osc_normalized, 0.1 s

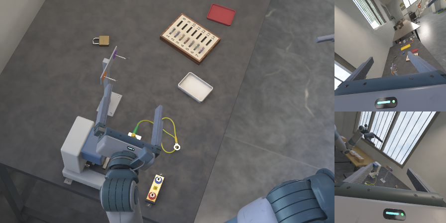R 574 -47 493, 9 99 -7, 95 -6 32, 128. L 443 502 494, 91 -39 -15, -41 -81 -42, 128. Camera -175 700 1671, 43 -20 -88, -30 -95 7

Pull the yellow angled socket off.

[0.000, 0.000, 0.000, 0.000, 0.000, 0.000, -1.00, -0.003, 0.000, 0.003, 0.000, 0.000, 0.000, -1.00]
